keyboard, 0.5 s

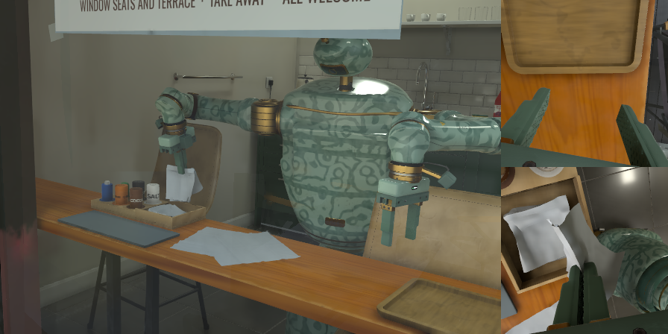R -195 319 1591, 14 97 21, 57 -25 79, 2. L 315 333 1045, -1 100 0, -78 -1 -62, 70. Base. Camera 474, 1 19 98, 100 -4 0

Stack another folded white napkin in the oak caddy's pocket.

R> d3 f25 w37 i1 q2 l1 x2
